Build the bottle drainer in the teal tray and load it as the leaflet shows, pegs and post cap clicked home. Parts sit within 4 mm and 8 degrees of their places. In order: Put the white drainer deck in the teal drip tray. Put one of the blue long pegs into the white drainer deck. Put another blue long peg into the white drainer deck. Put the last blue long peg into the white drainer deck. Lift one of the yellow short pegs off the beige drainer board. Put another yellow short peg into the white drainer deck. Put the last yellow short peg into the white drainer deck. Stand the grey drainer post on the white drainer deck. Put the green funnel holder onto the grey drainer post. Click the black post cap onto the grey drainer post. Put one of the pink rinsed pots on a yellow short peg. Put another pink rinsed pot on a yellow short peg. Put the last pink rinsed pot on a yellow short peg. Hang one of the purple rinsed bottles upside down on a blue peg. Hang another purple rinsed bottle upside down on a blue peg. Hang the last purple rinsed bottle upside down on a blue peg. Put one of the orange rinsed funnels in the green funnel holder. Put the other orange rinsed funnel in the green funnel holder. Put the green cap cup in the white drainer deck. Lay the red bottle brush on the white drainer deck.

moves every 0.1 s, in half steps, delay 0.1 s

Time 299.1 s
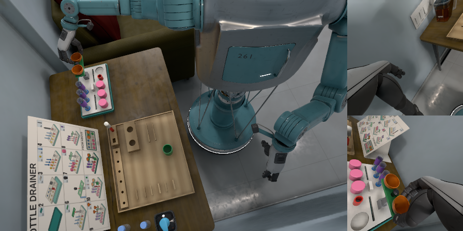C567 R375707412499600497434497425045t514514624i524575625m506575626e460664435 L569710293500596528499472596096t515512623i521394624m504394625e624686341

Rt500495500i500507500m500507500
Ri500507500m500508500
Rt501498500m500506499
hold
R500498500
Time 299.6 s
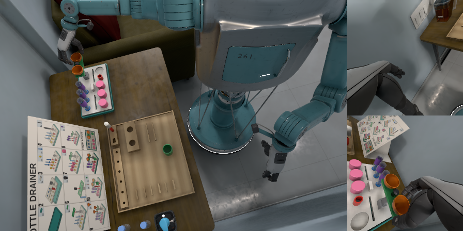C567 R375707412499600497434497425058t514510624i524582625m506583625e460664435 L569710293500596528499472596096t515512623i521394624m504394625e624686341

R500486500
R500476500
R500482500
Rm500499500
hold
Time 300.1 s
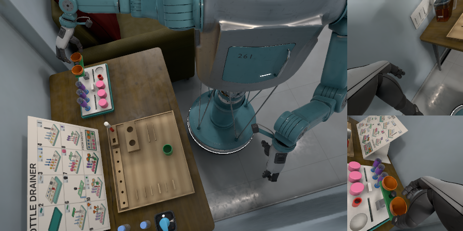C567 R375704412499600497434497425057t515510624i524583625m506583625e460662435 L569710293500596528499472596096t515512623i521394624m504394625e624686341

R500500500
R502496498t500503500i499498500m500498500
R511478488500496500500t500504500
R526462475500492500500t500502500
R551468451500492500500t500503500i500498500m500498500
R574486429500488500500t501500500i500499500m500499500
